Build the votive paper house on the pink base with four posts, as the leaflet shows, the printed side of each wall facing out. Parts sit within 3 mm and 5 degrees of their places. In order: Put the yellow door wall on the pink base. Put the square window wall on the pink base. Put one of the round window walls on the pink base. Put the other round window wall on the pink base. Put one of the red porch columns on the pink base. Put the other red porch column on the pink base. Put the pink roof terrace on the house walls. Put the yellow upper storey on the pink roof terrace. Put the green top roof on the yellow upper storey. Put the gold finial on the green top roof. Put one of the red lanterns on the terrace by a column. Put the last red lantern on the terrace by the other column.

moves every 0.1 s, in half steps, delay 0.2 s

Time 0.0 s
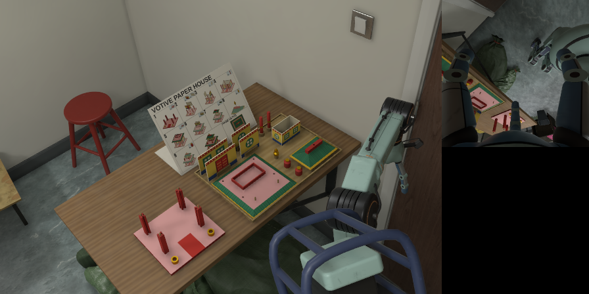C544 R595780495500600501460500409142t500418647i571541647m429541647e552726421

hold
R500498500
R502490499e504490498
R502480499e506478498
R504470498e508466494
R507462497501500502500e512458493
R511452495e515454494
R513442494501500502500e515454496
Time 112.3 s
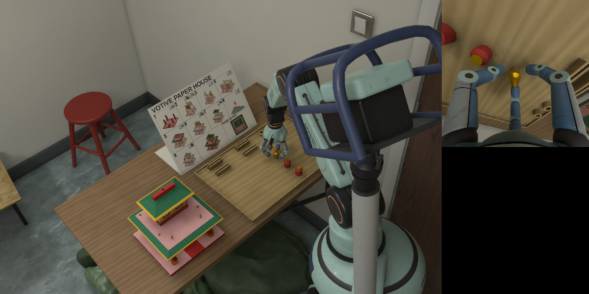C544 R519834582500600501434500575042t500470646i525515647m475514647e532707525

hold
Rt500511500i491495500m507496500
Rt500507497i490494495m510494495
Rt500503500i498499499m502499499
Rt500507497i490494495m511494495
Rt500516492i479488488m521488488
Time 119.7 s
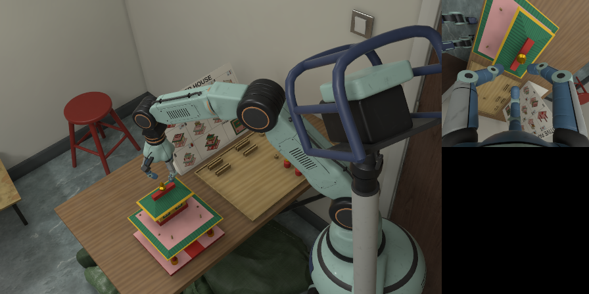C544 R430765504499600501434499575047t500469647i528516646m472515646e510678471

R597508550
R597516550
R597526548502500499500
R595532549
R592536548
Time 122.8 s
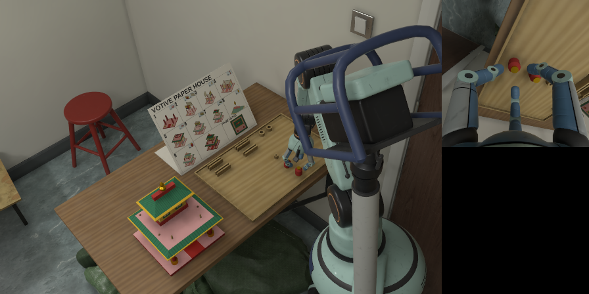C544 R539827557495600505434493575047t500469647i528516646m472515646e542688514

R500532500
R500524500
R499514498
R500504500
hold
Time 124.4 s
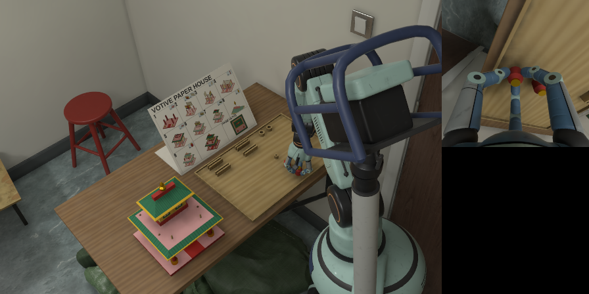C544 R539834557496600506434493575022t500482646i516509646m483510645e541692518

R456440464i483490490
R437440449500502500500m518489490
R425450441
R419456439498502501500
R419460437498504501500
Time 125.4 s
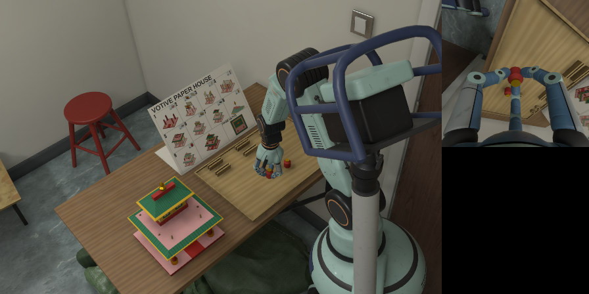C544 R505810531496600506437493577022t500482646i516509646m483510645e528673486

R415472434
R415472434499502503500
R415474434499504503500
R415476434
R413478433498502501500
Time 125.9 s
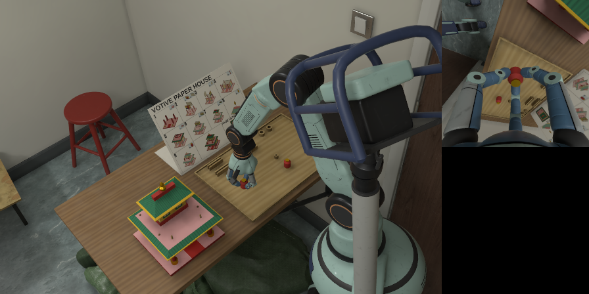C544 R482801514496600506439492579022t500482646i516509646m483510645e524670474

R413478433498502501500
R413480433498504501500
R413482433
R413484433
R413486433498502501500
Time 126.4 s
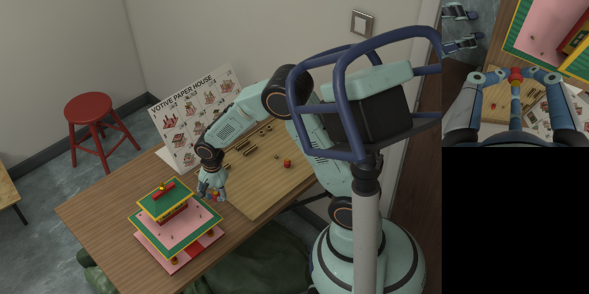C544 R458795495496600506442493581022t500482646i516509646m483510645e516672466

R413488433
R413494433501502502500
R418502435501502502500
R433516446499502503500
R451528462
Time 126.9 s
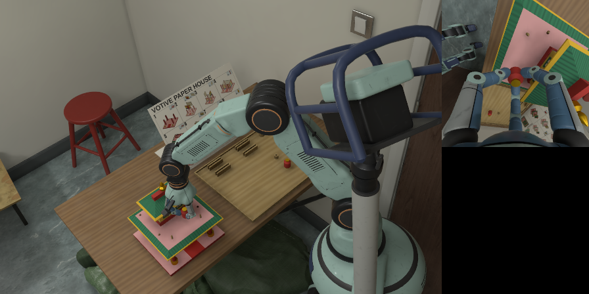C544 R435792477497600507443493582022t500482646i516509646m483510645e504679460

R475536482
R493534494
R500520500i482492490
hold
hold
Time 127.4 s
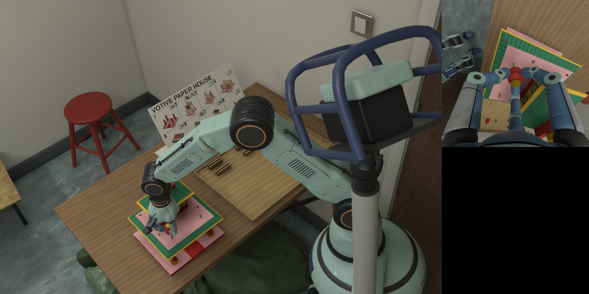C544 R426800470496600506444493582022t500482646i516510646m483510645e497685459

hold
R501504502497502497500
R501506502494502496500
R500508500
R500510500497500499500
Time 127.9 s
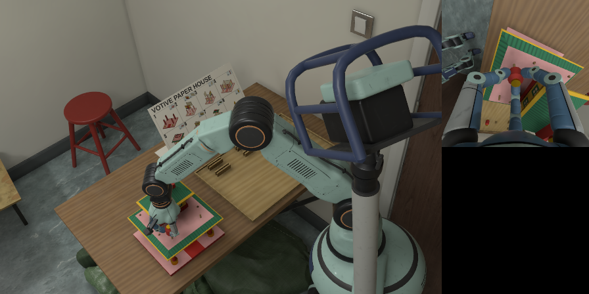C544 R426800470497600505444495583022t500482646i516510646m483510645e496686459

R502514499
R500516500
R500516500
R500516500
R500518500
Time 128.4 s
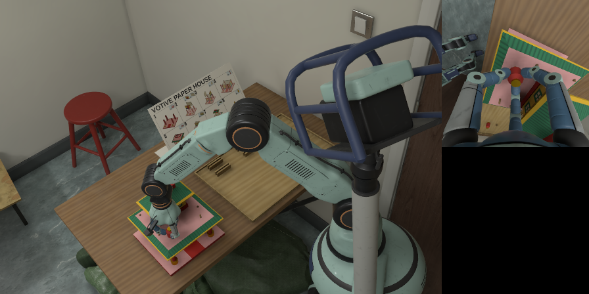C544 R426804470498600503444497583022t500482646i516510646m483510645e495688460

R500516500
hold
R500502500
hold
Rt500515493i481491490m519489490
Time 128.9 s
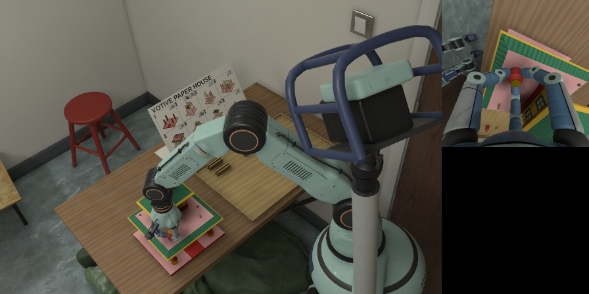C544 R426807470498600503444496583022t500482646i516510645m483510645e493689460

Rt500511495i486493493m514491493
Rt500504498i495498498m505497498
Rt500499500i501500500m499500500
Rt500497500i503501500m498502500
Rt500495500i504502500m496502500
Rt500488500i510506500m490505500
Ri509505501m492504501
Rt500494501
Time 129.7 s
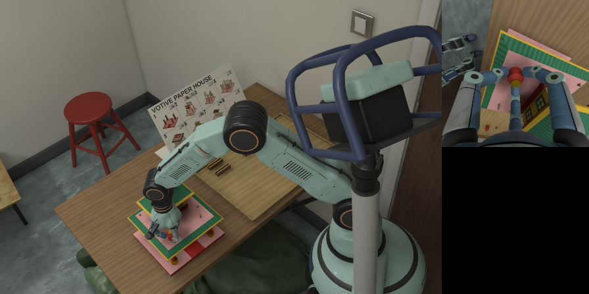C544 R426807470498600503444497583035t500475646i521513646m478513646e493689460

R500496500m499501500
R500484500i501500500
R503466501
R515446509
R533432521
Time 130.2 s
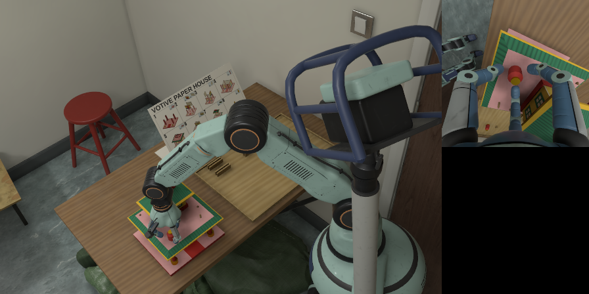C544 R426803470498600503444496583047t500469647i527516647m473516646e495687460

R559440536500498500500
R578458549
R587476556502498499500
R591488559
R592498563501496497500
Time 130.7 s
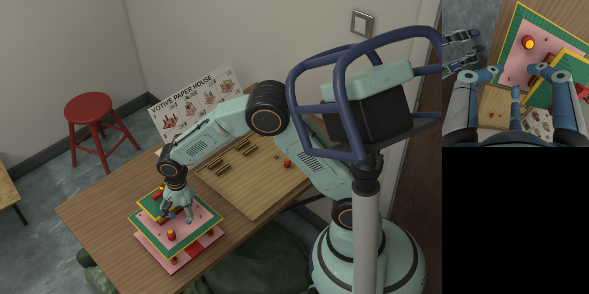C544 R443790481497600503443496582047t500469647i527516647m473516646e511675462

R590506564
R591512565502498499500
R589516566502498499500
R586518568502496499500
R582520569502496499500
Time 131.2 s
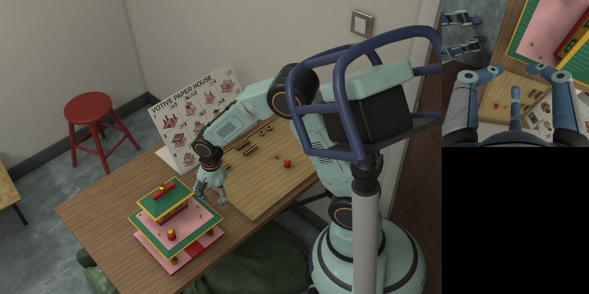C544 R468792498497600504441495581047t500469647i527516647m473516646e524668467

R581522572
R580524575502498499500
R576524576502496499500
R572526578502496499500
R570528581
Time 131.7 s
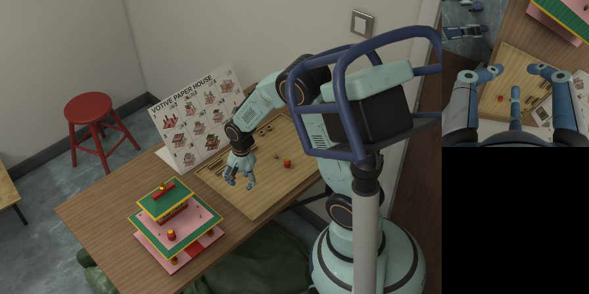C544 R490798518496600504438494579047t500469647i527516647m473516646e529668475

R568530582502498499500
R568532584502496499500
R567532586502496499500
R564532588
R561536587502498499500
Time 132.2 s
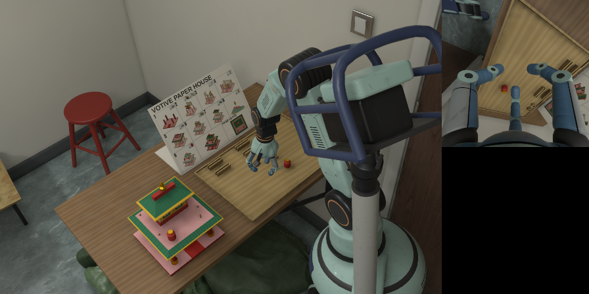C544 R509806540495600504436494577047t500469647i527516647m473516646e532674490

R559538588502498499500
R556540585502498499500
R551548578502498499500
R544554568
R527548543
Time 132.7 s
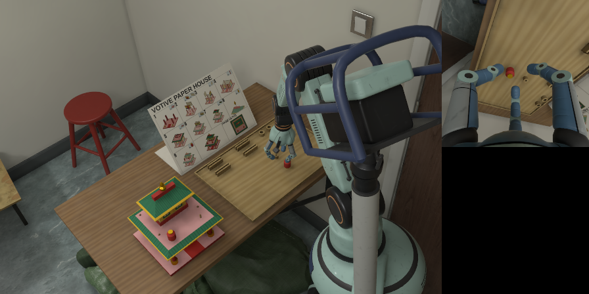C544 R525817562495600504434494575047t500469647i527516647m473516646e537685509

R510538519
R502522506
R500508500502498499500
hold
hold
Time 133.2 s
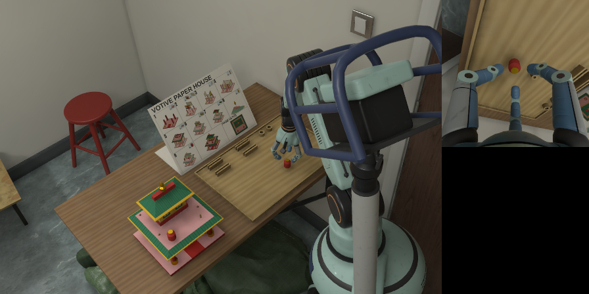C544 R529825568496600505434493574047t500469647i527516647m473516646e538692516

R498510501
R498520501503502501500
R500530500
R500536500
R501534502
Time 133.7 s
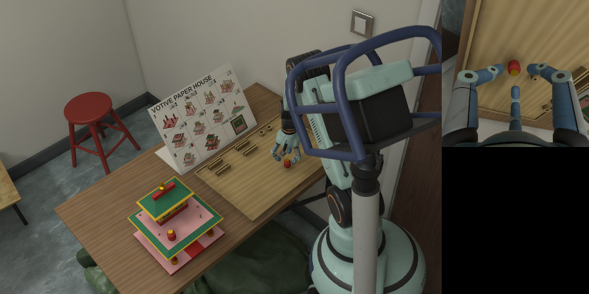C544 R529829568495600506434492575047t500469647i527516647m473516646e538694518

R500526500
R500514500
hold
hold
Rt500507499i495497500m504497500
